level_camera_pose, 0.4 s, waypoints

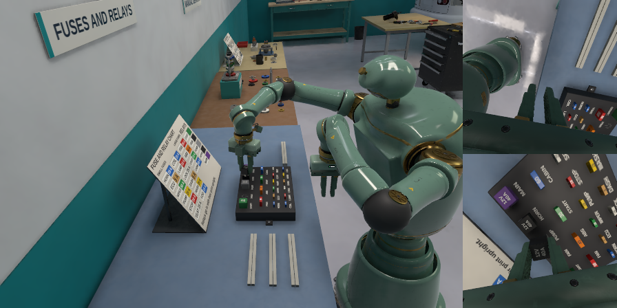R 2 655 1076, 0 100 0, 87 0 -49, 27. L 245 613 834, -1 100 1, -100 -1 9, 15. Base. Camera 765, -4 48 88, 100 8 0
R501664519500600500587500451027 L561653458499600501400499509015 B500500500

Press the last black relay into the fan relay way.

R499664504500600500598500479000
